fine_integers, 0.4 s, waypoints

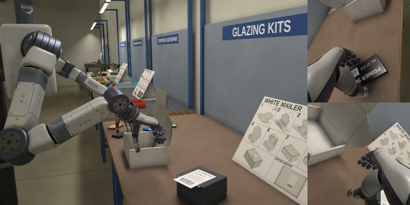R 363 -401 143, 14 2 -99, 97 18 14, 73, tips 15 3 124, 21 91 125, 4 91 125, -13 91 122, -28 93 108. L 520 182 16, 0 0 -100, -38 92 0, 74, tips 15 -2 125, 21 -91 126, 4 -90 126, -13 -91 122, -28 -93 108. Base. Camera -102 -1285 480, 48 86 -18, 87 -49 -3
36307,-40091,14260,19475,23449,1596,7275,1492,308,12436,2080,9077,12507,389,9088,12496,-1282,9126,12152,-2768,9287,10792,52019,18157,1555,6118,-30782,-30,7384,1478,-197,12457,2125,-9120,12577,421,-9042,12553,-1288,-9126,12191,-2784,-9257,10804,0,0,0

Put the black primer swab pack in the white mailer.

36274,-40066,14257,19468,23431,1595,7317,1491,289,12434,2076,9065,12505,395,9083,12497,-1277,9119,12150,-2769,9300,10797,52015,18183,1566,6119,-30785,-36,3640,1480,-1963,12458,2124,-7326,12578,422,-7358,12556,-1288,-7174,12193,-2758,-7347,10938,0,-3,-2
